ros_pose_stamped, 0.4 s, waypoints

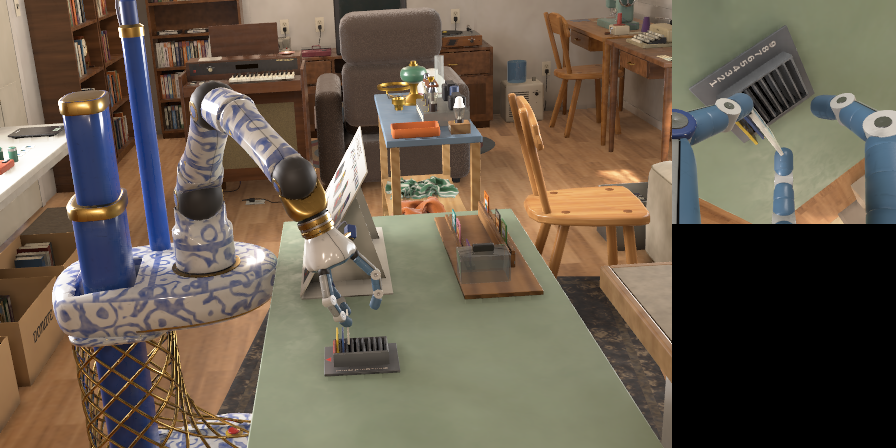R 349 -555 96, 34 -19 -92, 40 -86 32, 55, tips 0 -37 147, 29 17 147, -32 18 147. Base. Camera 212 -1922 721, 8 94 -32, 99 -10 -6
pose: {position: {x: 0.3489, y: -0.5551, z: 0.0956}, orientation: {x: 0.953, y: 0.229, z: 0.146, w: 0.134}}
gripper: {position: 0.0551}
thumb: {thumb_x: 0.0000, thumb_y: -0.0369, thumb_z: 0.1467}
index: {index_x: 0.0287, index_y: 0.0166, index_z: 0.1468}
middle: {middle_x: -0.0318, middle_y: 0.0181, middle_z: 0.1468}
base: {forward: 0.0000, left: 0.0000, turn_left: 0.000}

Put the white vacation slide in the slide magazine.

pose: {position: {x: 0.3496, y: -0.5527, z: 0.0823}, orientation: {x: 0.954, y: 0.228, z: 0.148, w: 0.129}}
gripper: {position: 0.0526}
thumb: {thumb_x: 0.0000, thumb_y: -0.0356, thumb_z: 0.1464}
index: {index_x: 0.0289, index_y: 0.0166, index_z: 0.1468}
middle: {middle_x: -0.0303, middle_y: 0.0159, middle_z: 0.1464}
base: {forward: 0.0001, left: -0.0002, turn_left: 0.000}
